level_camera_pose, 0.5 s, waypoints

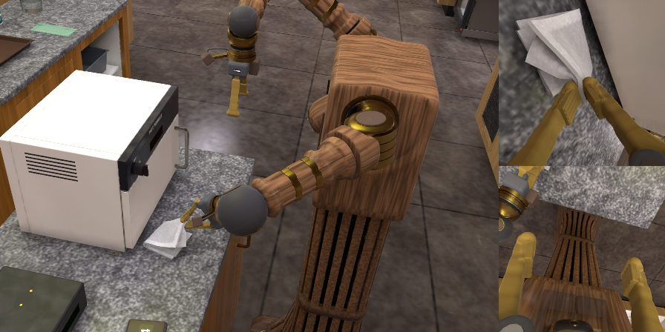R 21 634 1160, 0 100 0, 19 0 98, 100. L -91 934 1031, -67 67 32, -60 -75 28, 4. Camera 1007, 5 58 81, 100 -8 0
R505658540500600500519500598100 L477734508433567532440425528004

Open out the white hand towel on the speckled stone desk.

L462692496456590496412457518006
